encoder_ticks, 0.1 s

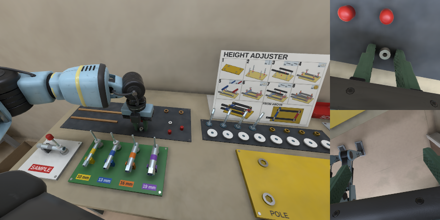R joints 58 124 -10 109 125 -97 10, 322 -500 1098, 0 0 -100, 0 -100 0, 110. L joints 123 46 -100 103 -91 81 -112, 519 234 817, 0 0 -100, 19 -98 0, 30. Torso joints 341. Base. Head 18 43. Camera 215 26 1247, 70 23 -68, 31 -95 0
2710,3460,1934,3289,3475,940,2167,110,3449,2571,910,3218,1013,2972,771,30,341,0,0,2048,2256,2534

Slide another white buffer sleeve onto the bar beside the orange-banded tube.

2710,3460,1934,3289,3475,940,2167,110,3449,2571,910,3218,1014,2972,771,0,341,0,0,2048,2254,2533
